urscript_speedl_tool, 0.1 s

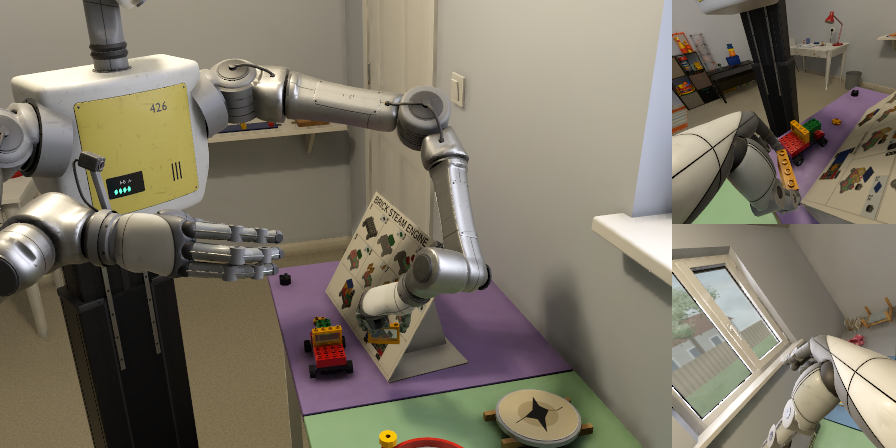R -116 324 720, 85 25 47, 52 -17 -84, 104, tips 9 -10 133, 25 112 135, 7 113 135, -11 113 131. L 70 726 1152, 8 90 42, 99 -3 -14, 37, tips 13 -15 134, 14 -88 135, 7 -48 68, -11 -47 60. Base. Camera 879, -1 40 92, 100 4 0

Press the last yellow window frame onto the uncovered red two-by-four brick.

speedl(in_tool([0.000, 0.000, 0.000, 0.00, 0.00, 0.00]), a=5) # right
rq_move(0) # right
set_thumb([0.000, 0.000, 0.000]) # right
set_index([0.000, 0.000, 0.000]) # right
set_middle([0.000, 0.000, 0.000]) # right
set_ring([0.000, 0.000, 0.000]) # right
speedl(in_tool([0.029, -0.163, 0.035, 0.27, 0.22, -0.53]), a=5) # left
rq_move(202) # left
set_thumb([0.000, 0.000, 0.000]) # left
set_index([0.000, 0.000, 0.000]) # left
set_middle([0.000, 0.000, 0.000]) # left
set_ring([0.000, 0.000, 0.000]) # left
set_base([0.000, 0.000, 0.00])
